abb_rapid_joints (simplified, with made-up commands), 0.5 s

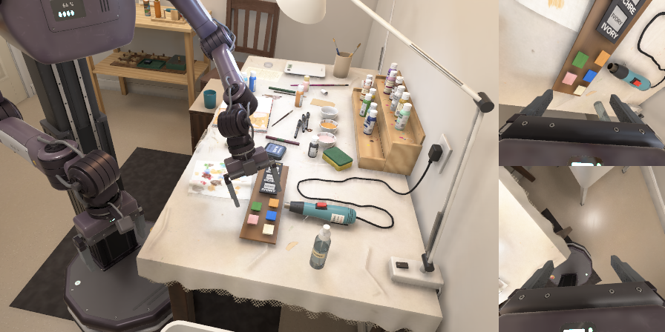R joints -10 0 -5 107 -11 -97 16, 403 -182 886, 0 0 -100, 0 -100 0, 110. L joints 10 37 -38 97 -31 -57 39, 494 183 858, 43 2 -90, 52 81 27, 110. Torso joints 869. Base. Camera 907 -369 1491, -50 61 -61, 75 66 5
T_ROB_R: MoveAbsJ [-9.6,-0.3,-5.2,106.8,-11.1,-97.2,16.0], v10, fine, tool0;
T_ROB_R: g_MoveTo 110.0;
T_ROB_L: MoveAbsJ [9.5,36.8,-37.7,97.4,-30.6,-57.5,39.2], v10, fine, tool0;
T_ROB_L: g_MoveTo 110.0;
Set_torso [869.4];
Set_base [0.0,0.0,0.0];

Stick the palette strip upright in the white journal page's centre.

T_ROB_R: MoveAbsJ [-9.6,-0.4,-5.1,107.0,-11.1,-97.3,15.9], v10, fine, tool0;
T_ROB_L: MoveAbsJ [21.0,52.5,-43.2,90.3,-60.6,-35.4,41.2], v300, fine, tool0;
Set_torso [868.4];
Set_base [0.0,0.1,0.0];
